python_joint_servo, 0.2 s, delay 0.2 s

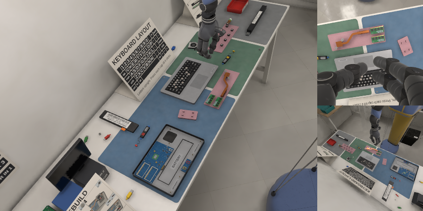R joints 110 10 -116 97 -65 17 87, 746 81 303, 0 0 -100, 1 100 0, 9, tips 0 -16 177, 15 15 178, -15 15 178. Torso joints 820. Base. Camera 69 933 1239, 52 -38 -77, -71 -69 -14
arm.servo_j([1.924, 0.168, -2.032, 1.695, -1.133, 0.295, 1.520])
arm.gripper.move(0.009)
arm.move_thumb(0.000, -0.016, 0.177)
arm.move_index(0.015, 0.015, 0.178)
arm.move_middle(-0.015, 0.015, 0.178)
torso.move(0.820)
base.move(0.000, 0.000, 0.000)

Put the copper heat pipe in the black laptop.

arm.servo_j([1.850, 0.240, -2.039, 1.753, -1.127, 0.187, 1.749])
arm.gripper.move(0.040)
arm.move_thumb(0.000, -0.033, 0.159)
arm.move_index(0.015, 0.027, 0.160)
arm.move_middle(-0.015, 0.027, 0.160)
torso.move(0.819)
